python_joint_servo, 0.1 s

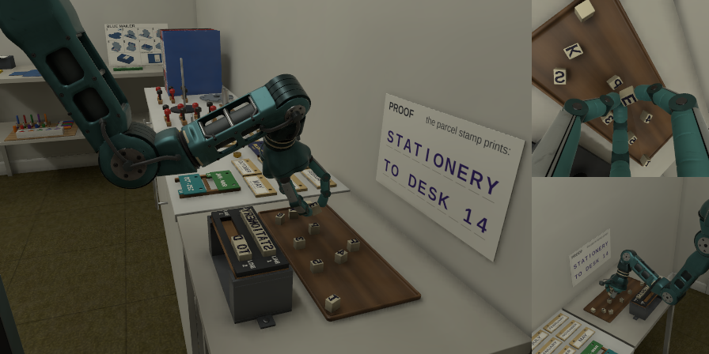R joints 6 16 98 33 -111 65, 526 6 801, 40 -8 -91, 38 -89 25, 14, tips 0 -8 152, 25 14 153, -7 4 153. Torso joints 633. Base. Camera 236 -663 1173, 27 88 -39, 96 -29 0
arm.servo_j([0.102, 0.287, 1.719, 0.582, -1.930, 1.132])
arm.gripper.move(0.014)
arm.move_thumb(0.000, -0.008, 0.152)
arm.move_index(0.025, 0.014, 0.153)
arm.move_middle(-0.007, 0.004, 0.153)
torso.move(0.633)
base.move(0.000, 0.000, 0.000)

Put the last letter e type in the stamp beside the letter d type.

arm.servo_j([0.116, 0.248, 1.775, 0.402, -1.952, 0.643])
arm.gripper.move(0.000)
arm.move_thumb(0.000, -0.006, 0.151)
arm.move_index(0.018, 0.011, 0.151)
arm.move_middle(-0.003, 0.001, 0.150)
